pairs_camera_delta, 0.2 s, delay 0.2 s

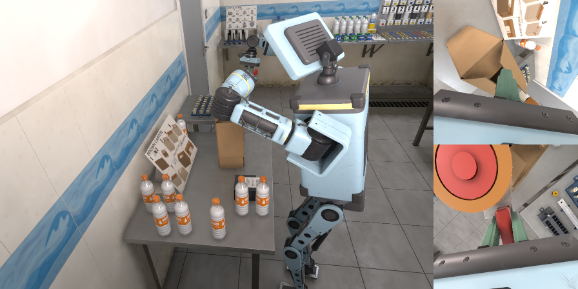R 185 -397 1667, -9 92 37, -80 -29 52, 22. L 58 -198 1413, -38 43 82, -59 -79 15, 0. Base. Camera 1044, -7 -83 -56

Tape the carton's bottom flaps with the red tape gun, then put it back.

R: position x=-5 y=-50 z=-41 rotation rx=+3.0 ry=-19.9 rz=+1.6 grip=-21 | L: position x=+0 y=-2 z=+8 rotation rx=-4.4 ry=+11.8 rz=+16.0 grip=+40 | base forward=+0 left=+0 turn_left=+0.0
